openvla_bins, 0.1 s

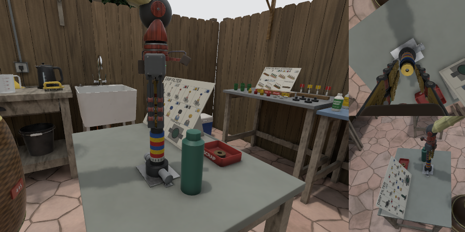R -52 7 542, -2 96 27, -2 -27 96, 38. Base. Camera 338, 2 -96 -27

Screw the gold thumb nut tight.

128 128 128 129 128 128 0 128 128 128
